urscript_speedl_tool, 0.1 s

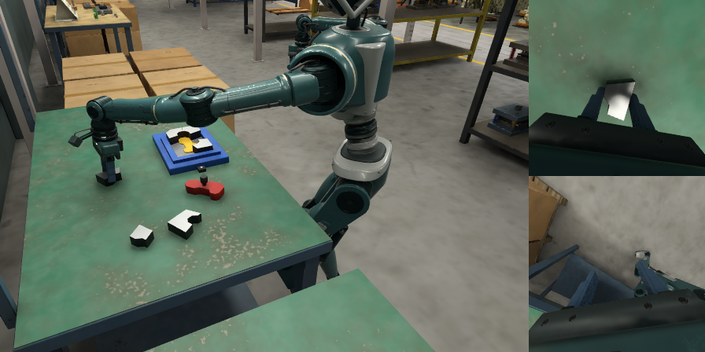R 169 494 1644, 1 100 1, 97 0 -26, 70. L -463 604 948, -10 99 -5, -59 -2 81, 43. Base. Camera 632, 1 54 84, 100 -1 0

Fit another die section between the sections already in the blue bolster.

speedl(in_tool([0.000, 0.000, 0.000, 0.00, 0.00, 0.00]), a=5) # right
rq_move(92) # right
speedl(in_tool([0.003, 0.001, -0.030, 0.00, 0.00, 0.00]), a=5) # left
rq_move(178) # left
set_base([0.000, 0.000, 0.00])
